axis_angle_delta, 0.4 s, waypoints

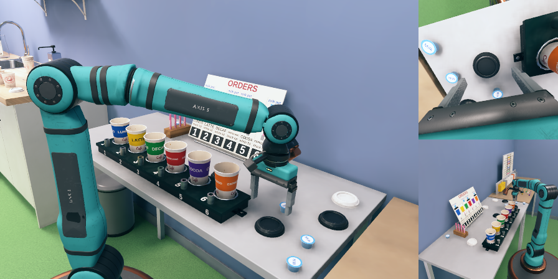R 521 -233 83, 0 0 -100, -39 92 0, 100. Base. Camera 60 -871 572, 37 85 -37, 92 -39 2

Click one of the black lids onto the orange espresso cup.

position: 0.2 -0.6 -3.6; rotation: -0.66 -0.74 0.15 0.3
base: 0.0 0.0 0.0
